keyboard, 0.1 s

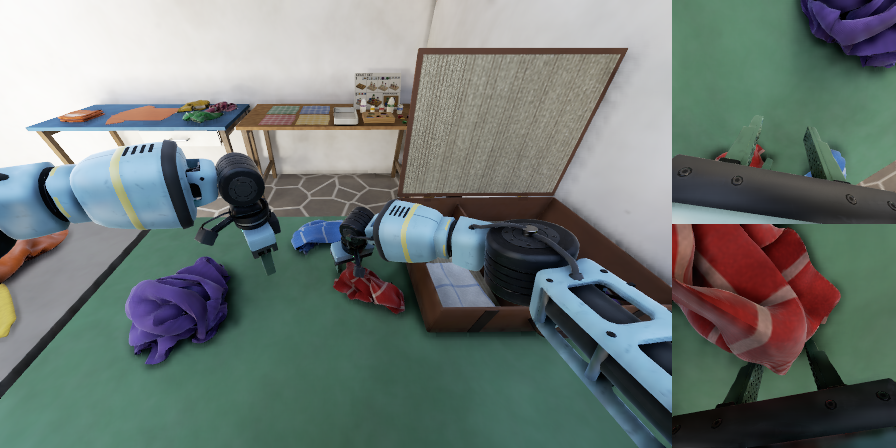R 37 560 439, -8 98 20, -94 0 -35, 50. L -160 398 327, 0 100 -1, -51 1 86, 50. Base. Head 0 41. Camera 1378, 0 66 75, 100 0 0

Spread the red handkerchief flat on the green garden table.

R> d1 s3 x20
